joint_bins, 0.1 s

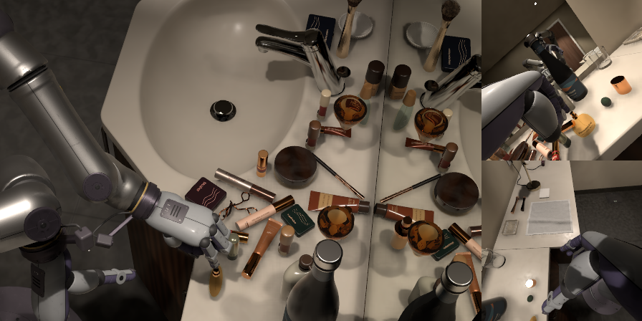R joints -17 0 102 133 -84 -14, 386 -285 246, 63 1 -78, -53 -72 -44, 106, tips 16 -12 136, 28 115 137, 6 116 138, -18 116 134. L joints -42 45 98 50 -27 -58, 562 -146 95, 45 -19 -88, -76 45 -48, 0, tips 23 -48 89, 22 -51 136, 6 -37 99, -11 -30 88. Camera 474 -742 1353, 11 53 -84, 99 -14 4

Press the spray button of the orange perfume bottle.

128 128 128 128 128 128 255 128 128 128 128 128 128 128 128 128 128 128 128 122 119 142 122 117 133 0 128 128 128 128 128 128 128 128 128 128 128 128
